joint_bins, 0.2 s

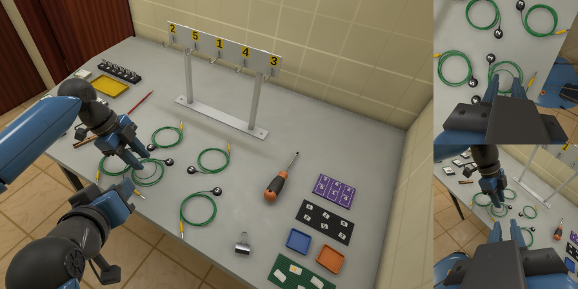R joints -54 -17 120 -19 -48 -9, 376 96 974, 67 51 -54, 74 -51 43, 22. L joints 14 2 93 26 -86 -80, 494 218 854, 24 -39 -89, -91 -42 -7, 30. Torso joints 757. Camera 269 -224 1424, 52 42 -74, 65 -76 2

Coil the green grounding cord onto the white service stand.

128 128 128 128 128 128 60 139 126 122 145 157 164 82 128
